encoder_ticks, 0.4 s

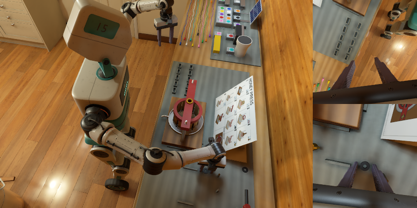R joints 93 29 -114 57 -75 73 -61, 599 -273 27, 0 0 -100, 100 -7 0, 46. L joints 164 77 -131 110 -65 115 -32, 321 410 319, 0 0 -100, -90 -43 0, 62. Torso joints 400. Base. Camera 365 -685 1178, -5 58 -81, 100 9 0
3104,2382,755,2697,1191,2876,1352,46,3919,2925,557,3297,1309,3359,1686,62,400,0,0,2048

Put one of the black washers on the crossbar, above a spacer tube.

3102,2383,754,2700,1189,2873,1354,6,3919,2925,557,3297,1309,3359,1686,62,400,0,0,2048
